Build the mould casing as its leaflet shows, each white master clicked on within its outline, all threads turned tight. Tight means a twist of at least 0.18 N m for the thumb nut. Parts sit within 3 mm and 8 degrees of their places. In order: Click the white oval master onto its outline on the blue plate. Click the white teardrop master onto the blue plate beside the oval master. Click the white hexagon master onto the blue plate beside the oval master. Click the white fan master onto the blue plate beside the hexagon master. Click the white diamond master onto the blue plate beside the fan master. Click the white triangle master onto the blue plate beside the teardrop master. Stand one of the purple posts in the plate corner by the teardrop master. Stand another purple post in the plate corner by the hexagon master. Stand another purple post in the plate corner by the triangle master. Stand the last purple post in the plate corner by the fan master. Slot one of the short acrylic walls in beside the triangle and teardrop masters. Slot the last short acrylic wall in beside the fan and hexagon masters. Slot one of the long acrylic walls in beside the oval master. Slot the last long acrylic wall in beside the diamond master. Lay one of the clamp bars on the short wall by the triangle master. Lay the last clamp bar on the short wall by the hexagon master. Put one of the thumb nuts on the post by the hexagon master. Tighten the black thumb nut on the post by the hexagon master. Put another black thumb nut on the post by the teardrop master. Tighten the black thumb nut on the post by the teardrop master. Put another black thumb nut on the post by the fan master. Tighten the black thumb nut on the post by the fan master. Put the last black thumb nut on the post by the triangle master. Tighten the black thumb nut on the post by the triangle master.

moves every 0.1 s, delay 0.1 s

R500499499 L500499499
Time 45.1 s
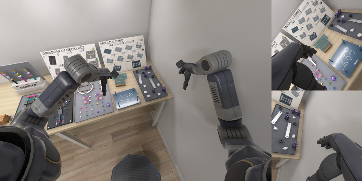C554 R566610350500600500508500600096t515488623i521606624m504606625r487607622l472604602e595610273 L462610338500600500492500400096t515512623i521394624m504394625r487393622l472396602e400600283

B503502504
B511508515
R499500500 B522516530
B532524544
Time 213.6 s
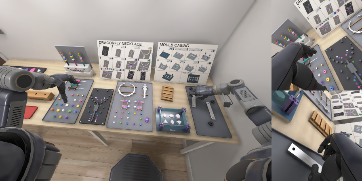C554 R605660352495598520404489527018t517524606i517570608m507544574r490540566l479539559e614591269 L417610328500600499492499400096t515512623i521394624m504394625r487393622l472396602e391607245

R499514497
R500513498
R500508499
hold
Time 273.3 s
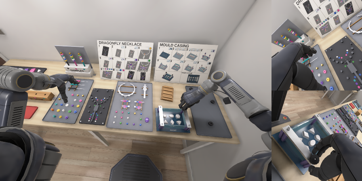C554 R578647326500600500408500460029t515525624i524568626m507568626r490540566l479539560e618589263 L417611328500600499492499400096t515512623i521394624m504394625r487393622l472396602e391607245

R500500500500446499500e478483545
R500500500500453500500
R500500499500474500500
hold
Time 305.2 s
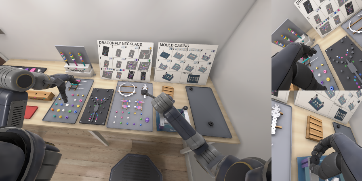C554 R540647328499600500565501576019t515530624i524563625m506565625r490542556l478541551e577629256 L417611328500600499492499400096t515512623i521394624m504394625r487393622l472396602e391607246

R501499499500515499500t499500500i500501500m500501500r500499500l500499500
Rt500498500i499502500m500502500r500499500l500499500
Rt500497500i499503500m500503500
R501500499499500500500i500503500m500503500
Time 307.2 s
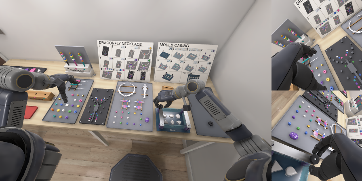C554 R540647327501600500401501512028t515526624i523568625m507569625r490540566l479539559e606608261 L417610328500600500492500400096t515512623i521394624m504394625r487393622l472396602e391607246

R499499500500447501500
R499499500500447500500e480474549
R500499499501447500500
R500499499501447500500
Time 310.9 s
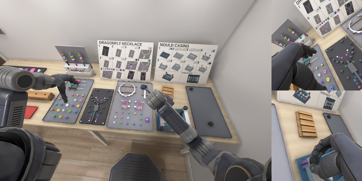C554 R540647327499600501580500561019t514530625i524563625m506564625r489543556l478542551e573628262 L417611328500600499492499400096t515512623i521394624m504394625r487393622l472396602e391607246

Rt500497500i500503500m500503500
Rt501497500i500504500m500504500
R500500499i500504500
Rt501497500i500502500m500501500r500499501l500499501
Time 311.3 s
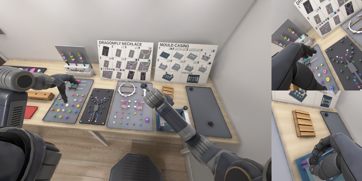C554 R540646328499600500581500559026t514526625i524566625m506568625r489543556l478542551e572628264 L417610328500600500492500400096t515512623i521394624m504394625r487393622l472396602e391607246

R500500499500489500500t501499500r500499502e508500494
R501500499500468500500r500498506l501498505
R502500498500453500500r500499504l501499504e519508459
R501499497501449500500i500501500m500501500r500498507
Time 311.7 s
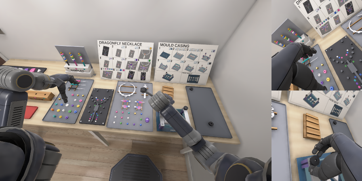C554 R540647328500600499558501581028t515525625i524568625m506568625r490541559l478540554e575628259 L417611328500600499492499400096t515512623i521394624m504394625r487393622l472396602e391607245

R500498498501449501500r500499505l501499503e521500464
R500498499501448501500
R501500500501447500500r500500502l501499503e543481492
R502500500501446500500
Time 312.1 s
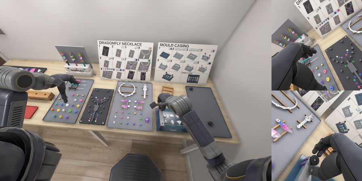C554 R540647328500600500483500599029t515525625i524569625m506569625r490540565l479539558e585628245 L417611328500600500492500400096t515512623i521394624m504394625r487393622l472396602e391607246

R502500499500446501500
R502499499500447501500l500501501
R502499499500447501500
R501498500500447501500
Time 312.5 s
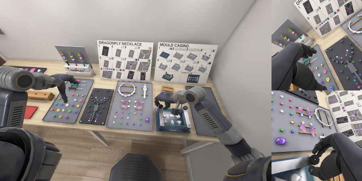C554 R540647327501600500417501556029t515525625i524569625m506569625r490540566l479539559e604615251 L417610328500600499492500400096t515512623i521394624m504394625r487393622l472396602e391607246

R500498501500447501500
R499498500500446501500
R499499500500446501500
R500499500500447500500
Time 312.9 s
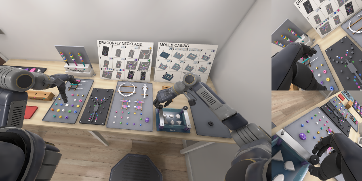C554 R540647327500600500403500477029t515525625i524569625m506569625r490540566l479539560e606603269 L417610328500600499492499400096t515512623i521394624m504394625r487393622l472396602e391607245

R500499499500447500500e476475546
R500499499501447500500
R500499500501455500500
R500499500500476500500
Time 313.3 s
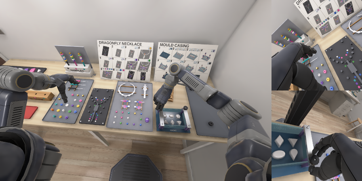C554 R540646327500600500448500415029t515525625i524569625m506569625r490540566l479539560e596593289 L417610328500600499492499400096t515512623i521394624m504394625r487393622l472396602e391607245

R501500499
hold
Rt500506500i500496500m500495500
hold
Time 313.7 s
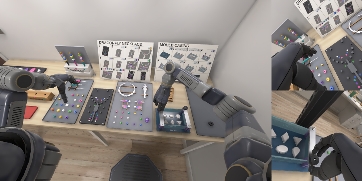C554 R540646328500600500459500409029t515525625i524569625m506569625r490540566l479539560e592591293 L417610328500600499492500400096t515512623i521394624m504394625r487393622l472396602e391607245

R500500499500500500500t500506500i500496500m500495500
Ri500496500m500499500
Rt500505499i500499500m500498499
Rt501510497i499497499m500496498r500501498l500500498
Rt501511497m500495498r500500497
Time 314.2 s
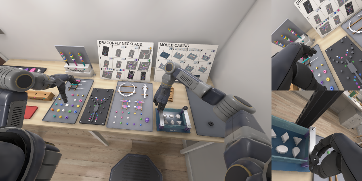C554 R540646328500600500459500409020t515530625i524565625m506565625r490540566l479539560e592592293 L417610328500600499492499400096t515512623i521394624m504394625r487393622l472396602e391607245

Rt501509497l501500497
R500499499500508500500r500500497e505500496
R500499498500529500500r500500497l501501498
R501499498500546500500t500508498i500496499l501500498e526517468
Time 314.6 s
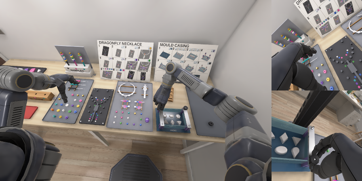C554 R540647328500600500450500414019t515531624i523565625m506565625r490540562l479539556e593592292 L417610328500600499492499400096t515512623i521394624m504394625r487393622l472396602e391607245

R501499498500553500500m500496499r500500497l500500498
R501499498500553500500e524523455
R500499499500553501500i499497499r500501497l500500498
R500499499500553500500t502510497m500495498l500501498
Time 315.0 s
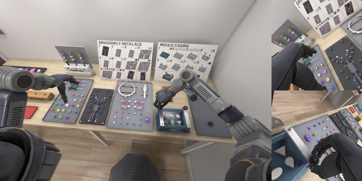C554 R540647327500600500406500466019t514531624i524564625m506565625r490540560l479540554e603601276 L417610328500600499492500400096t515512623i521394624m504394625r487393622l472396602e391607245

R500499499500553500500t502511497i499496499r500501498l500501498e506521454
R500500499500553500500t502512497i499495499m499494498r500501498
R499500499500553500500l500501499
R499499499500553500500r500501499l500501499
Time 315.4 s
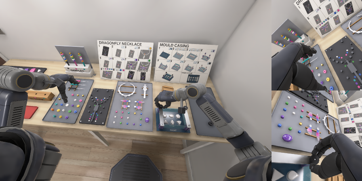C554 R540647327500600500415501553019t515531624i524564625m506564625r490541557l478541552e606611256 L417610328500600499492499400096t515512623i521394624m504394625r487393622l472396602e391607246

R499499499500554500500m500495498r500502499
R500499500500554500500
R500499500500553500500
R500500500500553499500
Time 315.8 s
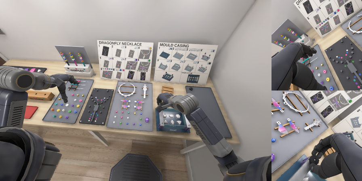C554 R540647327499600500471500596019t515530625i523564625m506564625r490543556l478542551e594624245 L417610328500600499492499400096t515512623i521394624m504394625r487393622l472396602e391607246

R500500500499553499500t502514496e465511526
R501500499499552499500
R501500500499551499500e479494545
R501500500499546499500t502510497i500498499m500497499
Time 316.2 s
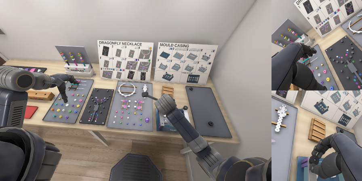C554 R540647328499600501556500583019t514530625i523563625m506564625r490543556l478542551e578629253 L417610328500600499492499400096t515512623i521394624m504394625r487393622l472396602e391607246

R501499499499528499500t500503500i500499500m500499500
Rt500499500i500501500m500501500
R501500499499501499500t500498500i500502500m500502500
Rt501497500i500504500m500503500
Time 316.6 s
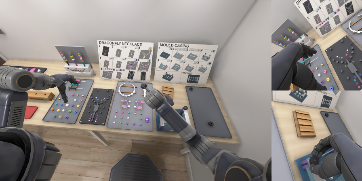C554 R540647328499600501581500559021t513529625i524564625m506565625r490543556l478542551e572627264 L417611328500600499492499400096t515512623i521394624m504394625r487393622l472396602e391607245

Rt501497500i500504500m500504500
Ri500502500m500502500
R500500499500495500500t501498500r500499502l500500502
R501500499500475500500r500498506l500499503
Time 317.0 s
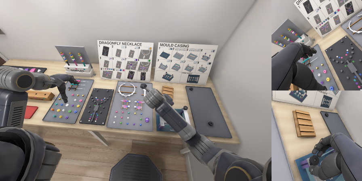C554 R540647328500600500580500560028t514525625i524568625m506568625r490543556l478542551e572627264 L417611328500600499492499400096t515512623i521394624m504394625r487393622l472396602e391607245

R502500498500456500500i500501500r500498504l501497504e519508463
R501499497500449500500r500497504l501498505
R500498498501449501500t500500499r500498504l500500503e520501463
R500499499501448501500l500500503
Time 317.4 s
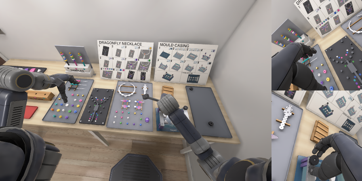C554 R540646328500600499529501596029t515524625i524568625m506568625r490540561l479539556e578630251 L417610328500600500492500400096t515512623i521394624m504394625r487393622l472396602e391607246

R501500499501447500500e540483488
R501500499500446500500r500500502
R502500499500446501500m500501500r500501501l500500501
R502499499500447501500r500501501
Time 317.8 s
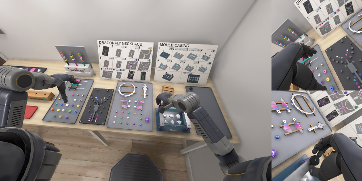C554 R540647327501600500450501587029t515525624i524569625m506568625r491539565l478539558e595623246 L417610328500600499492499400096t515512623i521394624m504394625r487393622l472396602e391607246

R502499499500447501500r500501501
R501498500500447501500l501500501
R500498501500447501500
R499499500500446501500
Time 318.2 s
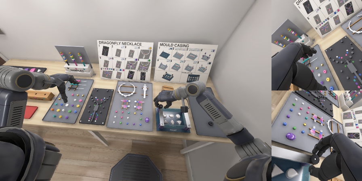C554 R540647327501600500406501534030t515525624i524569625m506569625r491540566l478539559e607609258 L417610328500600500492500400096t515512623i521394624m504394625r487393622l472396602e391607246

R500499500500446501500
R500499500500447501500
R500499499500447500500e477474547
R500499499501447500500
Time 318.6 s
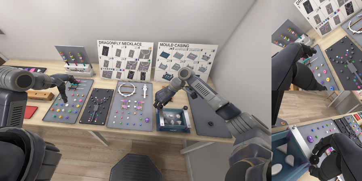C554 R540647327500600500416500446030t515525624i524569625m506569625r491540566l479539560e602599278 L417610328500600499492499400096t515512623i521394624m504394625r487393622l472396602e391607245

R500499500501451500500
R499500499500469500500
R500501499
hold
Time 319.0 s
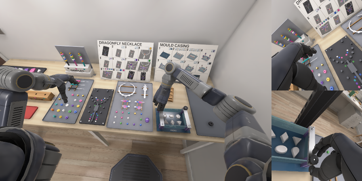C554 R540647327499600500459500409030t515525624i524569625m506569625r491540566l479539560e592592292 L417611328500600499492499400096t515512623i521394624m504394625r487393622l472396602e391607245

hold
Rt500503500i500497500m500496500
Rt500504500i500496500m500495500
Rm500495500
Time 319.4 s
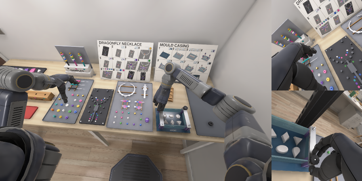C554 R540647328500600500459500409027t515526624i524567625m506567625r491540566l479539560e591592293 L417611328500600499492500400096t515512623i521394624m504394625r487393622l472396602e391607245

Rt500503500i500496500m500495500
Rt500503501i500501501m500499500
Rt500500501i500501500
Rt501511497i499494498m500494497r499500499l500500499
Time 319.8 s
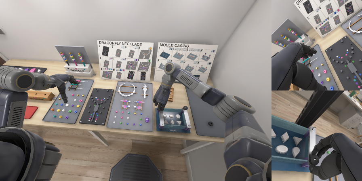C554 R540647328500600500459500409022t515528625i524565626m506564626r491540566l479539560e592592293 L417611328500600499492500400096t515512623i521394624m504394625r487393622l472396602e391607245

Rt503523491i498488496m500487494r500500497l500500497
R501499499500503500500t503523491i498488496
R501499499500522500500i498488497m499486495r500500497e514505488
R501499498500544500500t502522492i498487496r500500497l501500498
R501499498500553500500t502525490i498485495m499485494l501501498e529521460
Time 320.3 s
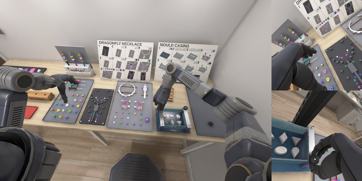C554 R540647328500600500447500415018t516531624i524564625m506563625r490540563l479539557e594592290 L417611328500600499492499400096t515512623i521394624m504394625r487393622l472396602e391607245

R501499498500554500500t503528488m500485493r500500497l501501498
R501499498500554500500t503531486i498484494m500484492r500500497l500500498
R501499499500555500500t504532486m500483492l500500498e514523450
R501499498500555500500r500501497l500500498
